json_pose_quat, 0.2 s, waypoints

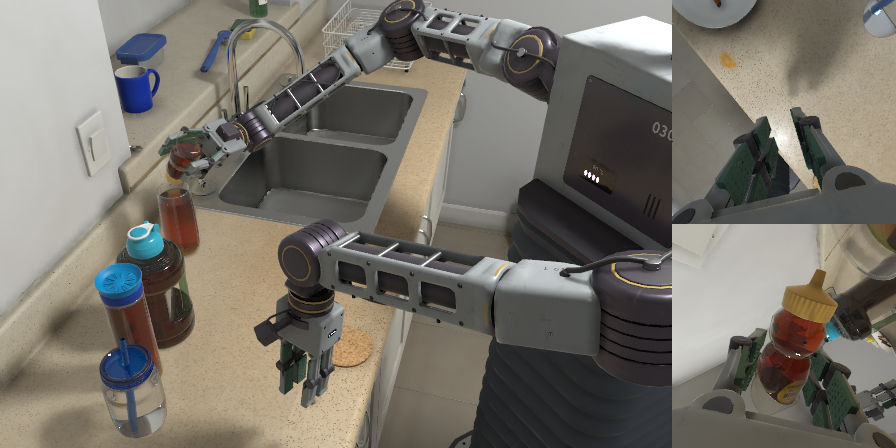R 618 -587 262, 85 49 21, -31 77 -56, 55. L 613 -80 134, 13 6 -99, 40 -92 0, 29. Camera 875 490 893, -39 -70 -60, -87 49 0
{"right": {"position": [0.618, -0.587, 0.262], "rotation": [0.776, -0.341, 0.530, -0.034], "gripper": 0.055}, "left": {"position": [0.613, -0.080, 0.134], "rotation": [0.013, -0.976, -0.206, -0.070], "gripper": 0.029}}

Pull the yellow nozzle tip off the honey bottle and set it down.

{"right": {"gripper": 0.046}}
